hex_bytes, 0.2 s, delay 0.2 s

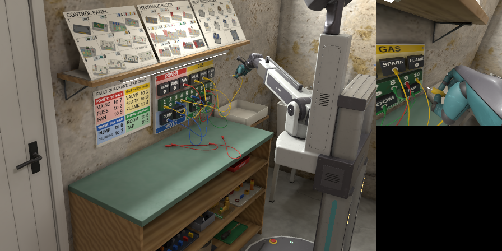R 308 671 2533, -48 86 18, 10 -14 98, 0, tips 18 35 105, 19 57 104, 7 32 71, -8 29 64, -18 31 57. Base. Camera 1027, 1 37 93, 100 -2 0

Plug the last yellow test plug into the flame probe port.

8A49059496D577891FFFF800800800800800800800800800800800800800800800800800800
